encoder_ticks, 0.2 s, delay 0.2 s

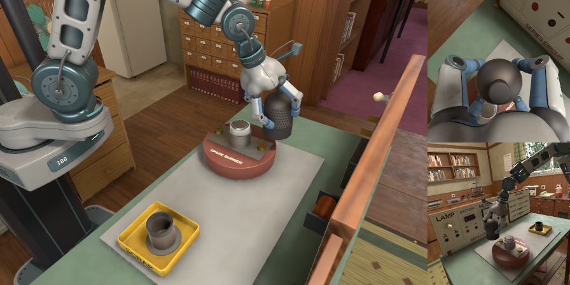R joints -20 -15 19 106 1 27 136, 621 335 185, 37 25 -89, -13 -94 -32, 75, tips 0 -47 156, 47 0 157, 0 47 157, -46 0 157. Torso joints 591. Camera 767 -296 584, -37 69 -63, 89 46 -3
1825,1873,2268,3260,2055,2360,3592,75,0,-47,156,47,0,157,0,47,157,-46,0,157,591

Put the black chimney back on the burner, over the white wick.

1822,1836,2053,3418,2057,2423,3595,60,0,-17,146,-1,0,135,0,0,135,1,0,135,590
